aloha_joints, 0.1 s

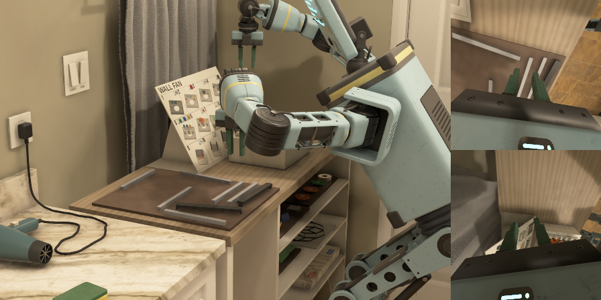R joints 155 29 -101 59 -69 107 -77, 611 -265 266, 1 0 -100, -96 -29 -1, 32. L joints 135 66 -82 123 105 -102 -33, 419 304 116, -1 -1 -100, -100 3 1, 26. Torso joints 303. Base. Camera -333 2147 706, 38 -88 -28, -92 -39 0
[2.356, 1.153, -1.438, 2.139, 1.825, -1.787, -0.578, 0.24, 2.707, 0.504, -1.767, 1.022, -1.204, 1.872, -1.343, 0.30, 0.303, 0.000, 0.000, 0.000]

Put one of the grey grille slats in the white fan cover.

[2.301, 1.285, -1.435, 2.132, 1.757, -1.781, -0.764, 0.24, 2.707, 0.503, -1.767, 1.020, -1.204, 1.872, -1.344, 0.30, 0.303, 0.000, 0.000, 0.000]
